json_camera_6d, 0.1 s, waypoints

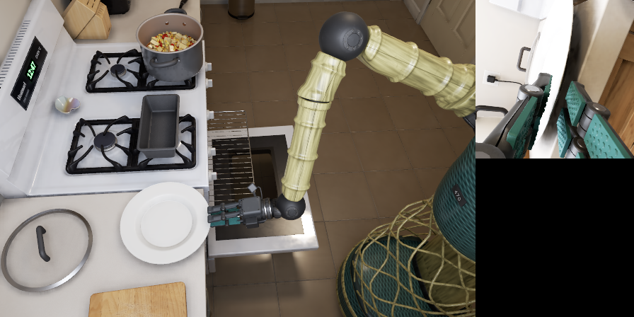R -70 175 1087, -98 16 12, 19 56 81, 19. Camera 1628, 2 -58 -81
{"arm": {"position": [-0.070, 0.175, 1.087], "rotation": [-0.063, -0.812, 0.580, 0.190, 0.560, 0.806], "gripper": 0.019}}

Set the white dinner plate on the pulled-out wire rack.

{"arm": {"position": [-0.095, 0.178, 1.089], "rotation": [-0.064, -0.813, 0.579, 0.191, 0.560, 0.807], "gripper": 0.019}}
